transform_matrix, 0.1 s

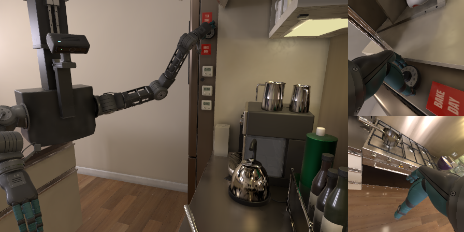R 586 -302 1082, 0 0 -100, 100 0 0, 96, tips 15 -12 123, 21 106 124, 4 106 125, -13 107 122. L 327 804 1657, -46 89 -1, -59 -31 -74, 74, tips 15 -3 125, 24 -91 125, 6 -92 125, -10 -40 63. Camera 1249 -414 1509, -69 68 -24, 71 71 0
right matrix: 0.000 1.000 0.000 0.586 1.000 0.000 0.000 -0.302 0.000 0.000 -1.000 1.082; gripper: 0.096; thumb: 0.015 -0.012 0.123; index: 0.021 0.106 0.124; middle: 0.004 0.106 0.125; ring: -0.013 0.107 0.122
left matrix: 0.663 -0.594 -0.456 0.327 0.334 -0.310 0.890 0.804 -0.670 -0.742 -0.007 1.657; gripper: 0.074; thumb: 0.015 -0.003 0.125; index: 0.024 -0.091 0.125; middle: 0.006 -0.092 0.125; ring: -0.010 -0.040 0.063

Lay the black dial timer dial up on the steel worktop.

right matrix: 0.000 1.000 0.000 0.586 1.000 0.000 -0.001 -0.302 -0.001 0.000 -1.000 1.082
left matrix: 0.663 -0.595 -0.455 0.329 0.334 -0.309 0.890 0.802 -0.670 -0.742 -0.006 1.657; gripper: 0.059; thumb: 0.016 -0.034 0.122; index: 0.023 -0.074 0.125; middle: 0.006 -0.077 0.123; ring: -0.010 -0.040 0.060
